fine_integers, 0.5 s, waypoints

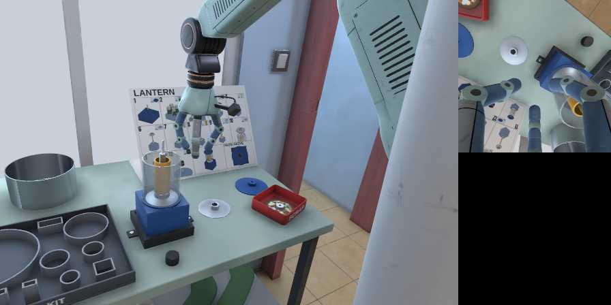R 517 86 201, -1 0 -100, -6 100 0, 44, tips 0 -30 146, 26 15 146, -26 15 146. Camera -107 358 503, 79 -46 -41, -46 -88 10
51665,8551,20104,962,-31341,-10,4411,0,-2970,14607,2620,1529,14576,-2603,1517,14583

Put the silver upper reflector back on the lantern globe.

52758,2743,10297,813,-31346,-5,3606,0,-2741,14614,2360,1351,14652,-2348,1341,14660
